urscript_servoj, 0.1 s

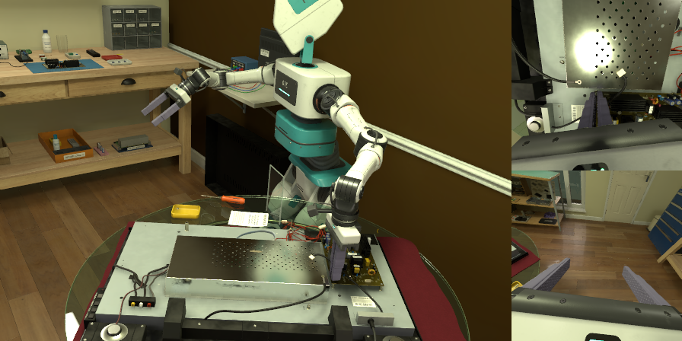R joints 70 41 -64 108 -145 72 55, 648 -158 267, 81 11 -57, 13 -99 0, 128. L joints 41 81 -35 41 -99 89 -53, 305 766 108, 0 0 -100, -18 -98 0, 5. Torso joints 306. Base. Camera 923 1664 888, -34 -84 -42, -94 35 6
servoj([1.2239, 0.7167, -1.1195, 1.8794, -2.5323, 1.2606, 0.9563]) # right
rq_move(0) # right
servoj([0.7118, 1.4162, -0.6150, 0.7166, -1.7269, 1.5506, -0.9333]) # left
rq_move(245) # left
set_torso([0.306])
set_base([0.000, 0.000, 0.0000])

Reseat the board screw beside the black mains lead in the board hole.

servoj([0.6967, 1.4107, -0.6185, 0.7115, -1.7173, 1.5336, -0.9345]) # left
rq_move(255) # left
set_base([0.000, 0.000, -0.0001])
